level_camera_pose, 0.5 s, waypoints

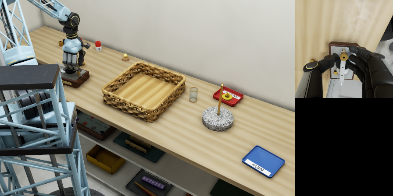R -415 969 1602, 0 100 0, -42 0 -91, 31, tips 0 -28 176, 30 23 177, 0 26 178, -30 23 177. Base. Camera 1887, -1 60 80, 100 2 0
R396742650500600500458500409031t500500500i500500500m500500500r500500500 B500500500

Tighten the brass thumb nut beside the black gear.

R396742650501600500544500410030i500501500m500499500r500502501
